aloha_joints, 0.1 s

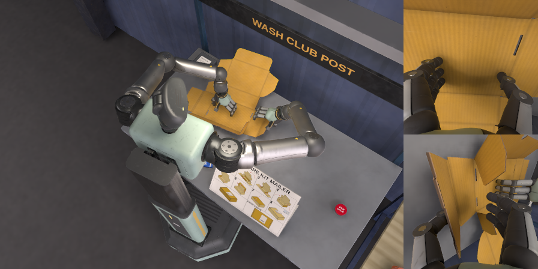R joints 74 55 -105 92 -41 21 37, 501 -200 72, -2 61 -80, -1 80 61, 62, tips 0 -42 145, 23 38 147, 0 38 147, -23 38 146. L joints 76 12 -107 80 -67 -10 68, 503 38 19, 0 -1 -100, 0 100 -1, 104, tips 0 62 145, 23 -60 147, 0 -60 147, -23 -60 147. Torso joints 817. Base. Camera -398 -545 1864, 34 30 -89, 48 -87 -11
[1.327, 0.218, -1.870, 1.393, -1.175, -0.171, 1.181, 0.82, 0.000, 0.062, 0.145, 0.023, -0.060, 0.147, 0.000, -0.060, 0.147, -0.023, -0.060, 0.147, 1.300, 0.966, -1.838, 1.609, -0.713, 0.367, 0.644, 0.49, 0.000, -0.042, 0.145, 0.023, 0.038, 0.147, 0.000, 0.038, 0.147, -0.023, 0.038, 0.146, 0.817, 0.000, 0.000, 0.000]

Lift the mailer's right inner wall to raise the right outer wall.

[1.309, 0.208, -1.884, 1.365, -1.155, -0.170, 1.158, 0.71, 0.000, 0.053, 0.147, 0.023, -0.058, 0.148, 0.000, -0.058, 0.148, -0.023, -0.060, 0.147, 1.308, 0.971, -1.801, 1.649, -0.715, 0.390, 0.689, 0.47, 0.000, -0.039, 0.145, 0.023, 0.038, 0.147, 0.000, 0.038, 0.146, -0.023, 0.038, 0.147, 0.816, 0.000, 0.000, 0.000]
